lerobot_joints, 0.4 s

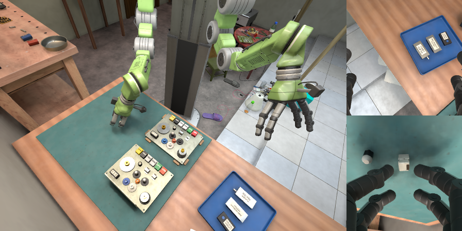R joints -21 -1 56 52 23 -133 41, 549 -130 888, 15 -40 -91, 93 37 0, 24, tips 19 -20 147, 18 20 147, -18 20 147, -18 -20 147. L joints 32 -17 83 73 42 -124 135, 509 469 1120, 53 36 -77, 56 -83 0, 126, tips 18 74 147, 18 -74 147, -18 -74 147, -18 74 147. Torso joints 712. Base. Camera 886 219 1518, -58 -16 -80, -35 93 8
{"right_j1.pos": -21.2, "right_j2.pos": -0.7, "right_j3.pos": 55.8, "right_j4.pos": 51.6, "right_j5.pos": 22.7, "right_j6.pos": -132.7, "right_j7.pos": 41.3, "right_grip.pos": 19, "right_thumb_x.pos": 18.9, "right_thumb_y.pos": -20.0, "right_thumb_z.pos": 147.1, "right_index_x.pos": 18.4, "right_index_y.pos": 20.1, "right_index_z.pos": 146.5, "right_middle_x.pos": -18.4, "right_middle_y.pos": 20.3, "right_middle_z.pos": 146.6, "right_ring_x.pos": -18.4, "right_ring_y.pos": -19.9, "right_ring_z.pos": 146.6, "left_j1.pos": 31.5, "left_j2.pos": -16.8, "left_j3.pos": 83.4, "left_j4.pos": 73.4, "left_j5.pos": 41.7, "left_j6.pos": -124.5, "left_j7.pos": 135.4, "left_grip.pos": 100, "left_thumb_x.pos": 18.4, "left_thumb_y.pos": 74.0, "left_thumb_z.pos": 146.6, "left_index_x.pos": 18.4, "left_index_y.pos": -74.1, "left_index_z.pos": 146.5, "left_middle_x.pos": -18.4, "left_middle_y.pos": -74.1, "left_middle_z.pos": 146.5, "left_ring_x.pos": -18.4, "left_ring_y.pos": 74.1, "left_ring_z.pos": 146.5, "t1.pos": 711.8, "forward.pos": 0.0, "left.pos": 0.0, "turn_left.pos": 0.0}

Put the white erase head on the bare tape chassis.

{"right_j1.pos": -21.1, "right_j2.pos": 0.3, "right_j3.pos": 52.0, "right_j4.pos": 54.0, "right_j5.pos": 22.2, "right_j6.pos": -131.8, "right_j7.pos": 40.6, "right_grip.pos": 20, "right_thumb_x.pos": 18.9, "right_thumb_y.pos": -20.1, "right_thumb_z.pos": 147.1, "right_index_x.pos": 18.4, "right_index_y.pos": 20.7, "right_index_z.pos": 146.9, "right_middle_x.pos": -18.4, "right_middle_y.pos": 19.9, "right_middle_z.pos": 146.7, "right_ring_x.pos": -18.4, "right_ring_y.pos": -20.1, "right_ring_z.pos": 146.9, "left_j1.pos": 31.5, "left_j2.pos": -16.8, "left_j3.pos": 83.4, "left_j4.pos": 73.4, "left_j5.pos": 41.7, "left_j6.pos": -124.5, "left_j7.pos": 135.4, "left_grip.pos": 100, "left_thumb_x.pos": 18.4, "left_thumb_y.pos": 74.0, "left_thumb_z.pos": 146.6, "left_index_x.pos": 18.4, "left_index_y.pos": -74.1, "left_index_z.pos": 146.5, "left_middle_x.pos": -18.4, "left_middle_y.pos": -74.1, "left_middle_z.pos": 146.5, "left_ring_x.pos": -18.4, "left_ring_y.pos": 74.1, "left_ring_z.pos": 146.5, "t1.pos": 711.9, "forward.pos": 0.0, "left.pos": -0.1, "turn_left.pos": 0.0}
